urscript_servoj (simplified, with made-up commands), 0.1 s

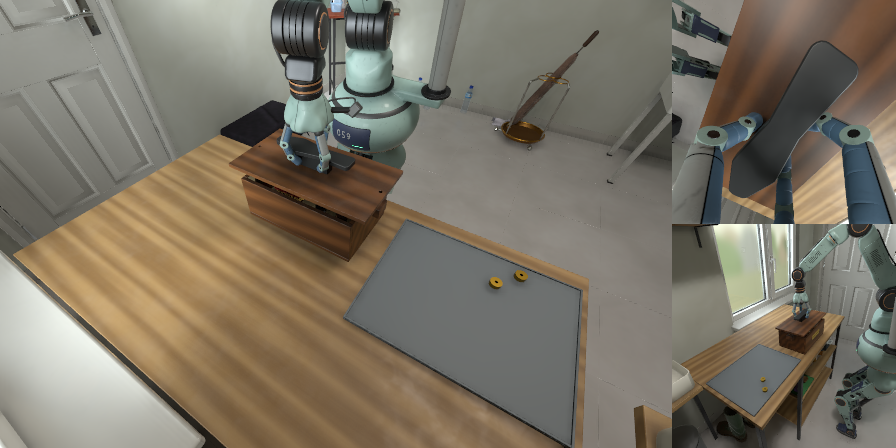R joints -15 19 107 -3 50 14, 415 109 181, -8 -3 -100, 100 5 -8, 51, tips 0 -37 150, 29 14 147, -28 16 147. Torso joints 268. Base. Camera 864 450 561, -59 -36 -72, -54 84 1
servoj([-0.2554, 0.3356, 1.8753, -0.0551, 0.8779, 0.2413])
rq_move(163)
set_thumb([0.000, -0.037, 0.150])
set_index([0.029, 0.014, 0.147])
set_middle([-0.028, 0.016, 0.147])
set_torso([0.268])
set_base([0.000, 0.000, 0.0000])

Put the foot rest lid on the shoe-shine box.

servoj([-0.2557, 0.3429, 1.8738, -0.0526, 0.8785, 0.2434])
rq_move(193)
set_thumb([0.000, -0.023, 0.148])
set_index([0.026, 0.006, 0.145])
set_middle([-0.025, 0.008, 0.146])
